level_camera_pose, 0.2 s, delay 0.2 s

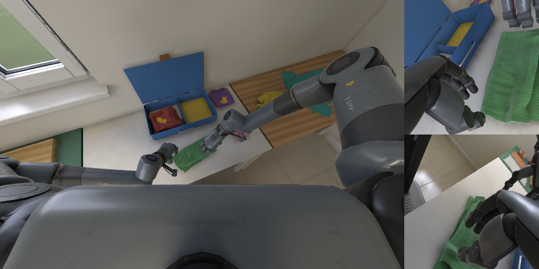R 51 677 261, -2 100 7, -83 2 -56, 32, tips 17 22 123, 26 71 125, 6 71 124, -15 72 121. L -152 674 215, -1 100 0, -22 0 -98, 32, tips 17 -22 124, 26 -71 125, 6 -71 125, -15 -71 121. Base. Head 0 63. Camera 775, 0 89 45, 100 0 0
R513669315498600507417502444032t500500500i500500500m500500500r500500500 L462668304499600500478500402032t500500500i500500500m500500500r500500500 B500500500 E500500

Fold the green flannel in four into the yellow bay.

R511670314498600508416503445040t500496500i500504500m500504500r500504500 L463669309500600499462499408040t500504500i500496500m500496500r500496500
